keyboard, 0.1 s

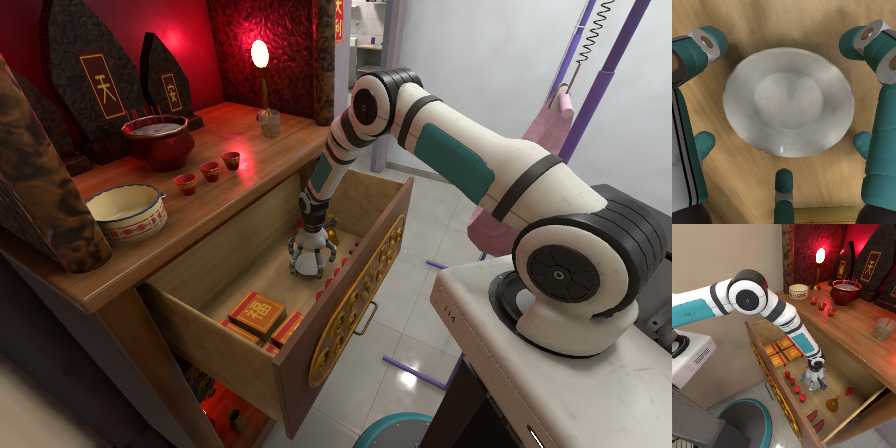R -72 729 753, -8 99 6, -16 5 -99, 128, tips 0 -72 146, 68 -22 147, 42 58 146, -42 58 146, -68 -22 147. Camera 768, 1 61 80, 100 -2 0

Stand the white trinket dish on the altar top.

> f4
